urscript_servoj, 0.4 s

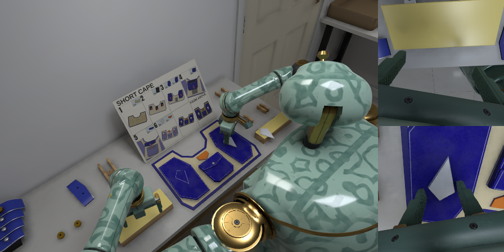R joints 89 34 -98 105 106 -94 77, 463 -135 841, 0 0 -100, -40 92 0, 50. L joints 99 81 -98 128 116 -101 62, 371 358 915, -1 0 -100, -27 -96 0, 110. Torso joints 285. Base. Camera -51 420 1746, 56 -38 -74, -63 -78 -8
servoj([1.5560, 0.6007, -1.7109, 1.8271, 1.8521, -1.6456, 1.3417]) # right
rq_move(138) # right
servoj([1.7357, 1.4149, -1.7166, 2.2257, 2.0321, -1.7624, 1.0826]) # left
rq_move(0) # left
set_torso([0.285])
set_base([0.000, 0.000, 0.0000])

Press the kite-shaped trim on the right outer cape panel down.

servoj([1.5303, 0.5884, -1.7165, 1.8133, 1.8211, -1.6281, 1.3387]) # right
rq_move(235) # right
set_base([0.000, 0.000, 0.0001])
